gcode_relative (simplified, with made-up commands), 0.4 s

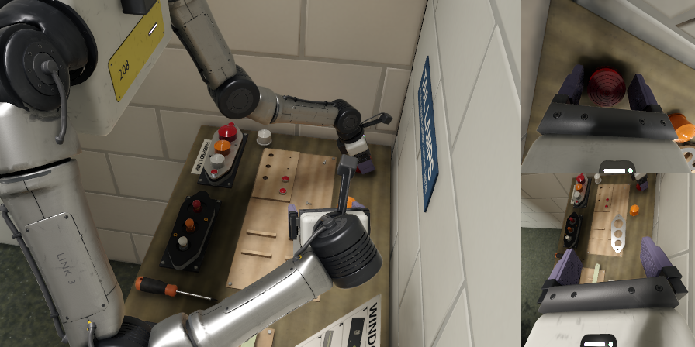R 407 -102 379, -21 80 -56, 97 25 -1, 94. L 485 440 28, 43 11 -90, 26 -97 0, 71. Camera 423 -656 1010, -15 70 -70, 98 20 -1

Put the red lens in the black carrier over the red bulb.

T2 G91 G1 X-0.4 Y0.0 Z-0.2 A0.0 B0.2 C0.0 S30.7
